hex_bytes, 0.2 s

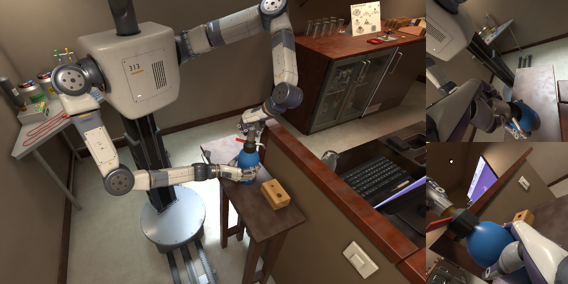R 137 711 665, 73 8 68, 68 0 -73, 89, tips 15 -3 125, 21 103 124, 4 99 126, -12 101 123, -28 105 101. L 136 543 661, 0 100 -1, 89 0 -45, 28, tips 16 -24 124, 24 -67 125, 6 -67 126, -10 -42 57, -22 -41 51. Base. Camera 820, -2 66 75, 100 3 0

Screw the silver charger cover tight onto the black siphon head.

8008008008008008003A08008008008008008008008008008008008008008008008057F680780F81159A8C87F686F80380278980480077E7FC80180E8167FB80D819800800800
